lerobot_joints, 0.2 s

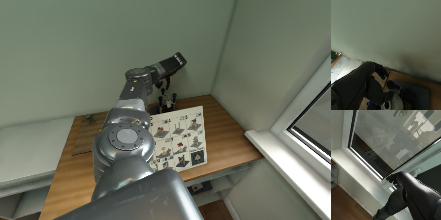R joints 107 49 -65 108 -100 103 -125, 442 -211 1308, 0 0 -100, 100 0 0, 96, tips 15 -12 123, 21 106 124, 4 106 125, -13 107 122, -28 104 102. L joints 73 72 -71 46 48 -96 101, 332 776 1027, 0 0 -100, 64 -77 0, 41, tips 15 -19 124, 24 -75 126, 7 -75 125, -10 -40 66, -21 -39 60. Torso joints 383. Base. Head 65 41. Camera 27 78 1484, 32 69 -65, 91 -42 0
{"right_j1.pos": 107.5, "right_j2.pos": 49.0, "right_j3.pos": -65.4, "right_j4.pos": 107.6, "right_j5.pos": -99.5, "right_j6.pos": 102.7, "right_j7.pos": -125.1, "right_grip.pos": 100, "right_thumb_x.pos": 14.9, "right_thumb_y.pos": -12.0, "right_thumb_z.pos": 123.1, "right_index_x.pos": 21.1, "right_index_y.pos": 105.6, "right_index_z.pos": 124.2, "right_middle_x.pos": 3.9, "right_middle_y.pos": 106.3, "right_middle_z.pos": 125.3, "right_ring_x.pos": -12.5, "right_ring_y.pos": 106.7, "right_ring_z.pos": 121.6, "right_little_x.pos": -28.1, "right_little_y.pos": 104.4, "right_little_z.pos": 102.2, "left_j1.pos": 72.7, "left_j2.pos": 72.0, "left_j3.pos": -70.5, "left_j4.pos": 45.6, "left_j5.pos": 48.1, "left_j6.pos": -96.1, "left_j7.pos": 101.3, "left_grip.pos": 43, "left_thumb_x.pos": 14.8, "left_thumb_y.pos": -19.0, "left_thumb_z.pos": 124.4, "left_index_x.pos": 23.7, "left_index_y.pos": -75.0, "left_index_z.pos": 125.6, "left_middle_x.pos": 6.5, "left_middle_y.pos": -74.5, "left_middle_z.pos": 125.0, "left_ring_x.pos": -9.9, "left_ring_y.pos": -40.1, "left_ring_z.pos": 66.4, "left_little_x.pos": -20.8, "left_little_y.pos": -38.8, "left_little_z.pos": 59.8, "t1.pos": 382.9, "forward.pos": 0.0, "left.pos": 0.0, "turn_left.pos": 0.0, "pan.pos": 65.1, "tilt.pos": 40.8}

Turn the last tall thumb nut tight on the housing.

{"right_j1.pos": 107.4, "right_j2.pos": 49.0, "right_j3.pos": -65.5, "right_j4.pos": 107.7, "right_j5.pos": -99.6, "right_j6.pos": 102.7, "right_j7.pos": -125.1, "right_grip.pos": 100, "right_thumb_x.pos": 14.9, "right_thumb_y.pos": -12.0, "right_thumb_z.pos": 123.1, "right_index_x.pos": 21.1, "right_index_y.pos": 105.6, "right_index_z.pos": 124.3, "right_middle_x.pos": 3.9, "right_middle_y.pos": 106.3, "right_middle_z.pos": 125.3, "right_ring_x.pos": -12.6, "right_ring_y.pos": 106.7, "right_ring_z.pos": 121.6, "right_little_x.pos": -28.2, "right_little_y.pos": 104.3, "right_little_z.pos": 102.2, "left_j1.pos": 72.7, "left_j2.pos": 71.7, "left_j3.pos": -74.5, "left_j4.pos": 44.7, "left_j5.pos": 50.9, "left_j6.pos": -93.7, "left_j7.pos": 102.7, "left_grip.pos": 42, "left_thumb_x.pos": 14.8, "left_thumb_y.pos": -19.1, "left_thumb_z.pos": 124.4, "left_index_x.pos": 23.6, "left_index_y.pos": -74.7, "left_index_z.pos": 125.2, "left_middle_x.pos": 6.5, "left_middle_y.pos": -74.1, "left_middle_z.pos": 125.0, "left_ring_x.pos": -10.0, "left_ring_y.pos": -40.3, "left_ring_z.pos": 65.9, "left_little_x.pos": -21.2, "left_little_y.pos": -38.8, "left_little_z.pos": 59.8, "t1.pos": 383.7, "forward.pos": -0.1, "left.pos": -0.2, "turn_left.pos": 0.0, "pan.pos": 65.1, "tilt.pos": 40.8}
